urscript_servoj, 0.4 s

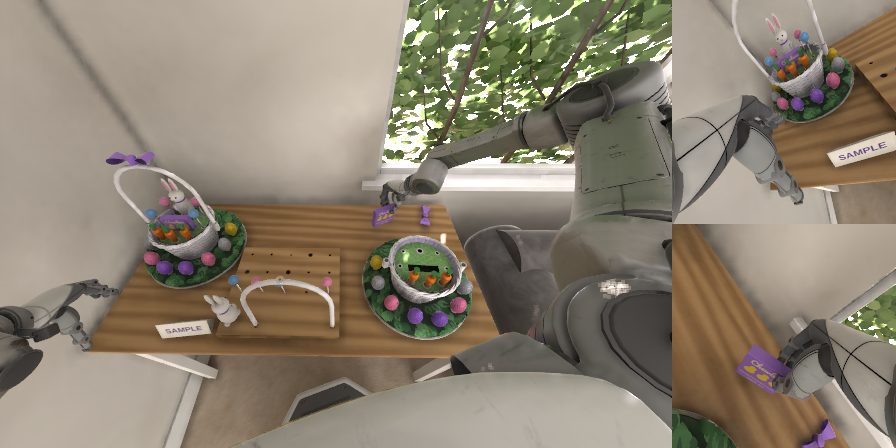R joints 83 70 -120 84 -103 12 -141, 650 -396 115, -1 0 -100, 98 17 0, 16, tips 16 34 134, 25 67 135, 6 66 136, -11 46 62. L joints -12 58 0 134 38 -72 35, 467 436 186, 0 1 -100, -100 0 0, 104, tips 9 10 133, 25 -112 135, 6 -113 135, -11 -113 131. Torso joints 784. Base. Head -17 49. Camera 134 -32 719, 62 -19 -76, -29 -96 0
servoj([1.4472, 1.2269, -2.0930, 1.4712, -1.7951, 0.2023, -2.4606]) # right
rq_move(215) # right
set_thumb([0.016, 0.034, 0.134]) # right
set_index([0.025, 0.067, 0.135]) # right
set_middle([0.006, 0.066, 0.136]) # right
set_ring([-0.011, 0.046, 0.062]) # right
servoj([-0.2063, 1.0124, 0.0033, 2.3472, 0.6606, -1.2533, 0.6133]) # left
rq_move(0) # left
set_thumb([0.009, 0.010, 0.133]) # left
set_index([0.025, -0.112, 0.135]) # left
set_middle([0.006, -0.113, 0.135]) # left
set_ring([-0.011, -0.113, 0.131]) # left
set_torso([0.784])
set_base([0.000, 0.000, 0.0000])
set_head([-0.2990, 0.8510])

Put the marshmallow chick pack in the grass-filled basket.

servoj([1.4463, 1.2197, -2.1093, 1.4546, -1.7455, 0.1830, -2.5031]) # right
rq_move(252) # right
set_thumb([0.015, 0.041, 0.132]) # right
set_index([0.025, 0.064, 0.134]) # right
set_middle([0.006, 0.062, 0.134]) # right
set_ring([-0.011, 0.045, 0.063]) # right
servoj([-0.1938, 1.0115, -0.0080, 2.3469, 0.6555, -1.2630, 0.6195]) # left
set_base([-0.037, 0.079, -0.0023])
set_head([-0.2957, 0.8514])
